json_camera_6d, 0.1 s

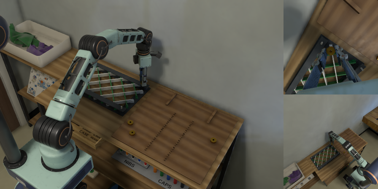R 7 -77 1641, -1 75 66, 27 64 -72, 29. Base. Camera 1147, 0 -74 -67
{"arm": {"position": [0.007, -0.077, 1.641], "rotation": [0.962, -0.176, 0.209, 0.274, 0.638, -0.720], "gripper": 0.029}, "base": [0.000, 0.000, 0.000]}

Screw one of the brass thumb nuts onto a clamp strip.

{"arm": {"position": [0.018, -0.094, 1.665], "rotation": [0.935, -0.237, 0.264, 0.354, 0.629, -0.692], "gripper": 0.000}, "base": [0.000, 0.000, 0.000]}
